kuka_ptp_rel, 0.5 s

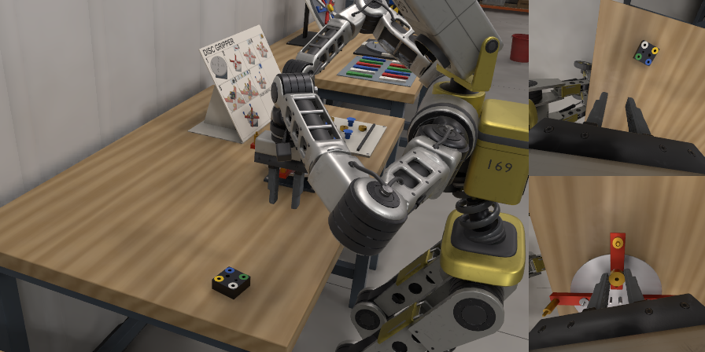R joints 121 14 -120 102 -62 65 149, 398 -30 91, 0 1 -100, 97 26 0, 26. L joints 103 82 -80 131 -73 106 -38, 294 312 164, 0 0 -100, 100 1 0, 33. Torso joints 337. Base. Camera 12 1158 662, 32 -83 -45, -92 -38 5

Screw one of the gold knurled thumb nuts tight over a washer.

R: PTP_REL {A1 0.55, A2 -0.65, A3 -0.74, A4 -0.44, A5 1.11, A6 -0.22, A7 6.47}
R: GRIP(40.9)
L: PTP_REL {A1 0.01, A2 0.05, A3 0.02, A4 0.05, A5 0.02, A6 0.00, A7 0.00}
